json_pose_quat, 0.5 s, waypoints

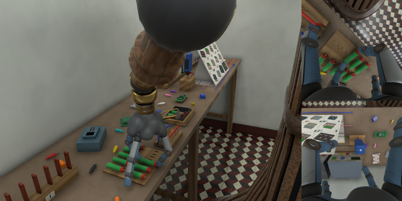R 517 -542 281, 0 0 -100, 71 71 0, 121, tips 0 -70 179, 146 0 158, 0 70 179, -146 0 158. L 368 271 32, 0 0 -100, -100 0 0, 60, tips 0 40 178, 127 0 172, 0 -39 178, -128 0 171. Base. Camera 34 820 513, 46 -80 -39, -88 -47 -5
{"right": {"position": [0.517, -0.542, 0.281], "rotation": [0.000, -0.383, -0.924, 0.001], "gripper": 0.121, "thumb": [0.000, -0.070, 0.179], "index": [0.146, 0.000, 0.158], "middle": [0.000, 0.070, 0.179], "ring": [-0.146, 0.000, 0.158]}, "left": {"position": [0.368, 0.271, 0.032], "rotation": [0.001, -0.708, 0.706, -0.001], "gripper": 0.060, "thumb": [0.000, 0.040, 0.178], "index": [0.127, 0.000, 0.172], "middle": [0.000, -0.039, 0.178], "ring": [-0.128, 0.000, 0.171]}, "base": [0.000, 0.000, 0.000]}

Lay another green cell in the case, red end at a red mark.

{"right": {"middle": [0.000, 0.071, 0.179]}, "left": {"position": [0.374, 0.222, 0.079], "gripper": 0.045, "thumb": [0.000, 0.033, 0.176], "index": [0.121, 0.000, 0.175], "middle": [0.000, -0.029, 0.174], "ring": [-0.117, 0.000, 0.177]}}
